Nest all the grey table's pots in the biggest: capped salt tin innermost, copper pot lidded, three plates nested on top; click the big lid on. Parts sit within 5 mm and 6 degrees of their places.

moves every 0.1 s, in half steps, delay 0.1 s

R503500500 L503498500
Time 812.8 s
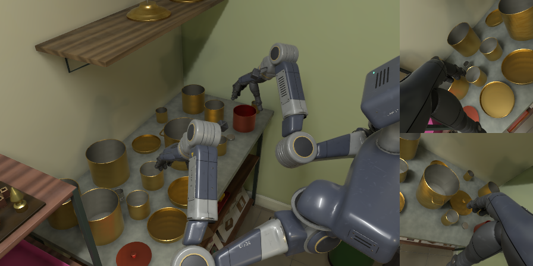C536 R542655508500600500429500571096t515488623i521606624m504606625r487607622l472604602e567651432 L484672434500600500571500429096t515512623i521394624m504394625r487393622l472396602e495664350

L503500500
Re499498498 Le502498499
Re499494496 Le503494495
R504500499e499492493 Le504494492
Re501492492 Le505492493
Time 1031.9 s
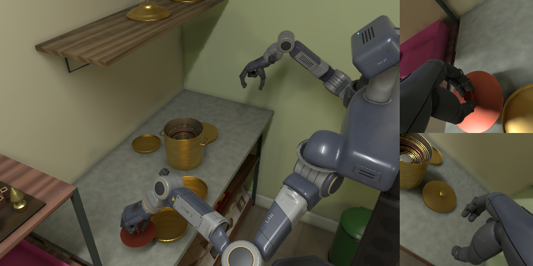C536 R557673572500600499408500540054t515512625i524581625m506581625r490540566l479539559e645666563 L449721429500600500600500492010t516464623i524439625m506439624r490457556l478458551e522676362

L531458593500516500500
L532458595501518502500e459480548
L531458593501518502500e459474551
L531458593500516500500e459476558
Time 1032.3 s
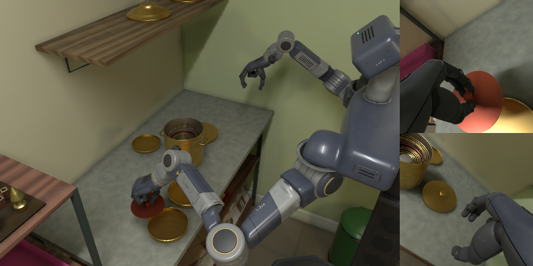C536 R557673572500600499408500540054t515512625i524581625m506581625r490540566l479539559e645666563 L456712449499600500598501479010t515464623i524439625m506438624r490457556l478458551e513671371

L529458594500516500500m499510495e461476564
L529458594501516502500e465476566
L529456592501516502500e470476568
L531458590501516502500e472472571
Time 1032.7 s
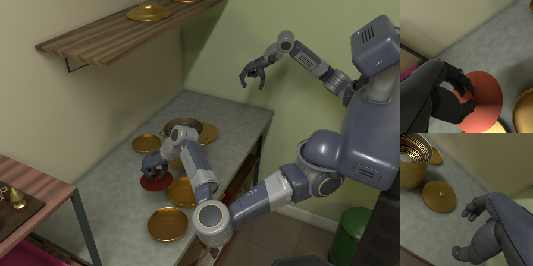C536 R557673572500600499408500540054t515512625i524581625m506581625r490540566l479539559e645666563 L462702471498600500594501467010t515464623i524439625m505439624r490457556l478458551e506666385

L531458593501516502500
L531458593501518502500
L529464594500518500500
L530472596500516500500e492474583
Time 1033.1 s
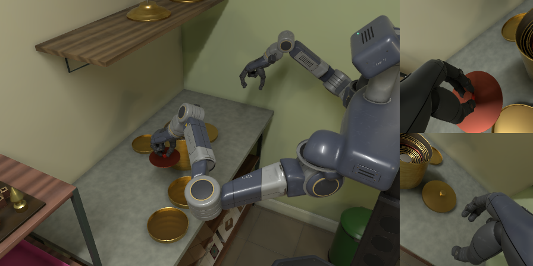C536 R557673572500600499408500540054t515512625i524581625m506581625r490540566l479539559e645666563 L469694492498600500589502455010t515464623i524439625m505439624r490457556l478458551e502661402

L532480598500516503500e498476584
L533488599501516502500e504484589
L533496599501516502500e510490584
L532498598501518502500e516488587
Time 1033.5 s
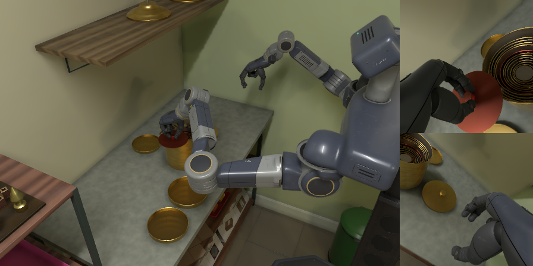C536 R557673573500600499408500540054t515512625i524581625m506581625r490540566l479539559e645666563 L475692514497600500583502444010t515464623i524439625m505439624r490457556l478458551e502656421

L530498599501518502500
L529500594501516502500
L524508573501512502500
L516514543501510502500
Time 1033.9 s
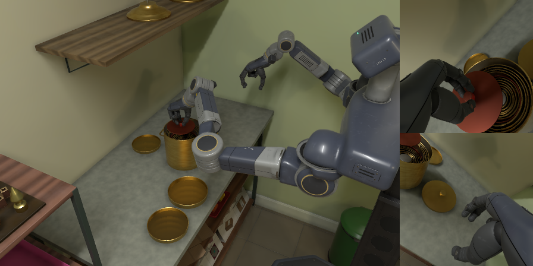C536 R557673573500600499408500540054t515512625i524581625m506581625r490540566l479539559e645666563 L482692534497600500576503435010t515464623i524439625m505439624r490457556l478458551e508655438

L507512518
hold
hold
hold
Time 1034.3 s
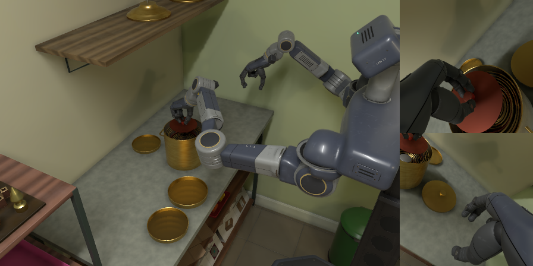C536 R557673572500600499408500540054t515512625i524581625m506581625r490540566l479539559e645666563 L482694537497600501574503433010t515464623i524439625m505439624r490457556l478458551e509656440

hold
hold
Li498512496m500511495
L501498494
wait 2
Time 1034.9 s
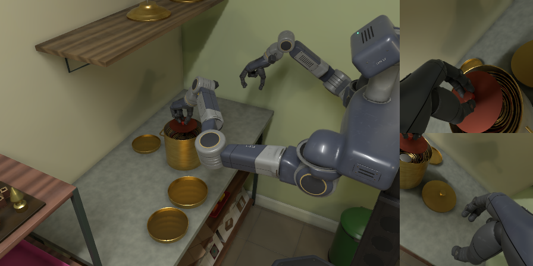C536 R557673573500600499408500540054t515512625i524581625m506581625r490540566l479539559e645666563 L482694537497600501574503433010t515464623i524439625m505439624r490457556l478458551e509656440

hold
L500524497
L499550496e502522499
L499566496e503530498
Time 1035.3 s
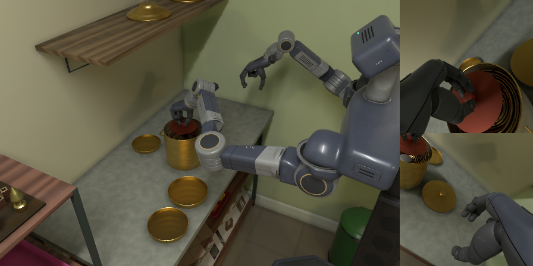C536 R557673573500600499408500540054t515512625i524581625m506581625r490540566l479539559e645666563 L482700537496600501574503433010t515464623i524439625m505439624r490457556l478458551e509659439

L499566498e505530503
L500552500
L502530499t500484494i498510497m500509496
L502512496t500486495i498509497m501508496
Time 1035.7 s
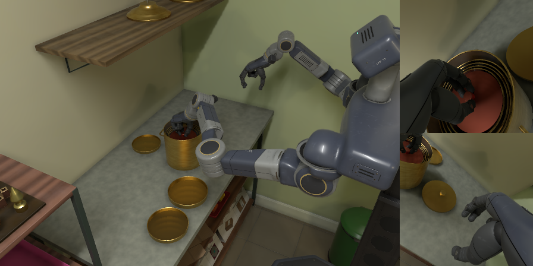C536 R557673573500600499408500540054t515512625i524581625m506581625r490540566l479539559e645666563 L482711537497600501574503433010t515464623i524439625m505439624r490457556l478458551e510664439

L502502496t500489497i498507498m501507497
Lt500486495i498508497
Lt501483494i498509497m499509496
L500500497499500498500t501486495i499507498m499507497
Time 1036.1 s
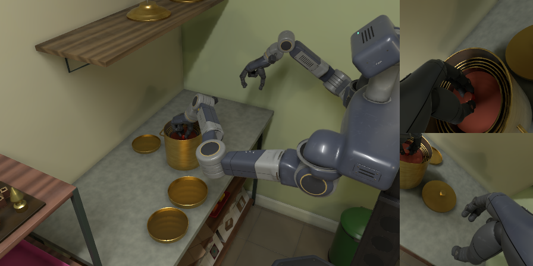C536 R557673573500600499408500540054t515512625i524581625m506581625r490540566l479539559e645666563 L482712537497600501574503433011t515465623i523439625m506439624r490457556l478458551e510664439

Lt500495499i500502499m500502499
Lt500501500i500499500m501499500
Lt500503500i500498500m501498500
Lt500504500i500497500m500497500
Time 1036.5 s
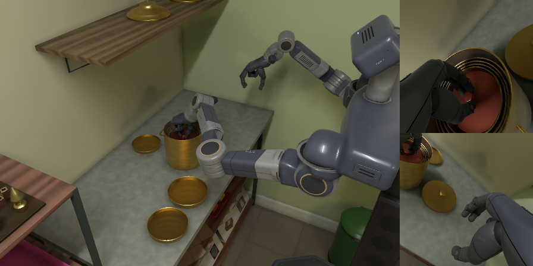C536 R557673573500600499408500540054t515512625i524581625m506581625r490540566l479539559e645666563 L482712537497600500574502433014t515466623i524437625m507437624r490457556l478458551e510664439

Lt500504500i500496500m500496500
Lt500506500i500495500m500495500r500500503l501502502
Lt500505501m500497501r500501504l501503503
Lt500504501r500502507l500502505
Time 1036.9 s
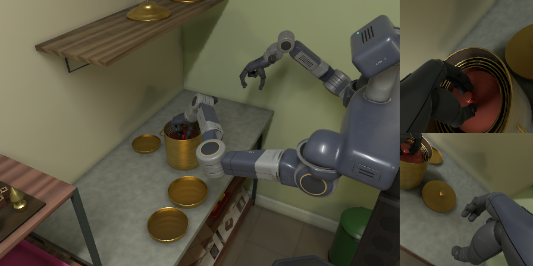C536 R557673573500600499408500540054t515512625i524581625m506581625r490540566l479539559e645666563 L482712537497600500574502433025t515472624i524432625m507432624r490458558l479460553e510664439

Lr500501504
L500494497r500500504l500500502
L500472497r500500502l501500502
L500444497r500500502
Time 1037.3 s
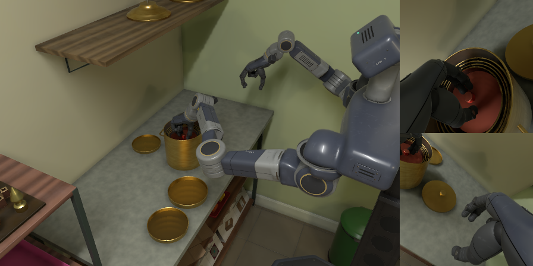C536 R557673573500600499408500540054t515512625i524581625m506581625r490540566l479539559e645666563 L482710537497600500574502433028t515475624i524431625m507432625r490459564l478461557e510663439

L502416493r500500502l500500502
L503404485l500500502e492454496
L506428449500504500500r500501501e478468459
L507466413499506498500e469496422
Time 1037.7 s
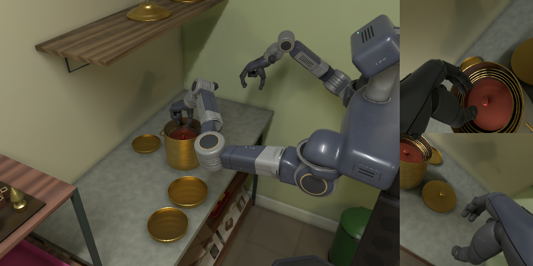C536 R557673573500600499408500540054t515512625i524581625m506581625r490540566l479539559e645666563 L483692532497600500573503432028t515475624i524431625m507432625r490459566l478461559e507655435

L508494391499506496500e470512401
L509506386499506496500
L510510387498506497500
L511514389498506497500
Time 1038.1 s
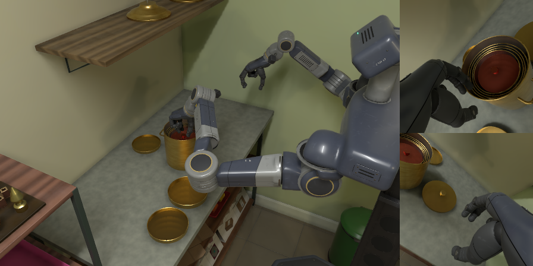C536 R557673572500600499408500540054t515512625i524581625m506581625r490540566l479539559e645666563 L484692509499600500570501429028t515475624i524431625m507432625r490460566l478461559e501659413

L511530394498506497500
L508550404498506497500e515538406
L507574428499504496500e521546427
L506594449499502496500e526556449
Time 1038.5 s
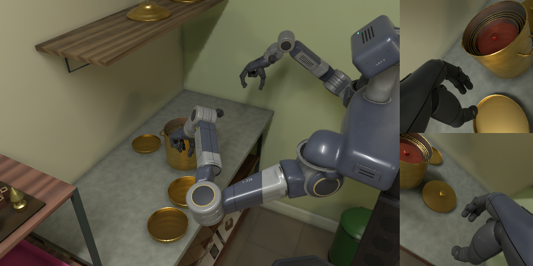C536 R557673572500600499408500540054t515512625i524581625m506581625r490540566l479539559e645666563 L486703489501600499567499426028t515475624i524431625m507432625r490460566l479461559e504668392

L504604463499502498500e529558462
L505600471e531554468
L504582476500502500500e525544477
L502560480e519530485
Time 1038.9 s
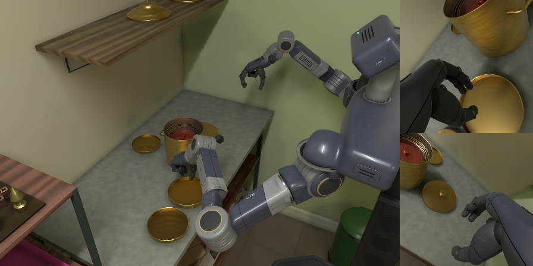C536 R557673572500600499408500540054t515512625i524581625m506581625r490540566l479539559e645666563 L487724482501600498566498425028t515475624i524431625m507432625r490460566l479461560e511680384

L501532489
L502510496
hold
hold
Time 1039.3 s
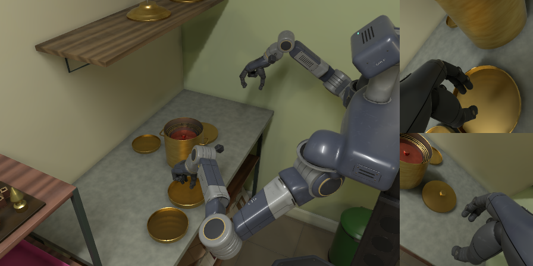C536 R557673572500600499408500540054t515512625i524581625m506581625r490540566l479539559e645666563 L487729481502600499566498425028t515475624i524431625m507432625r490460566l479461560e512682383

L502500499t500505500i500496500m500495500
L502502499t500513500i500488500m500487500
L502504499t500521500i500480500m500480500
L502504499499500498500t500521500i500480500m500480500
L502504499
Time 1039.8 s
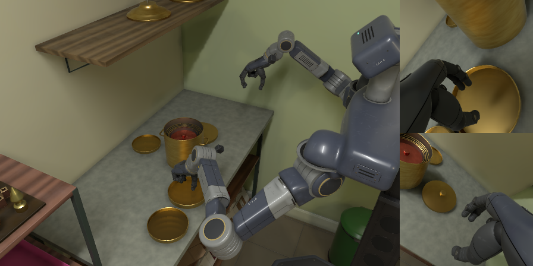C536 R557673572500600499408500540054t515512625i524581625m506581625r490540566l479539559e645666563 L487729481502600498566498425060t514491625i524415625m507415625r490460566l479461560e512682383

L500504500i500494500
L502506499
L502506499
L500504497
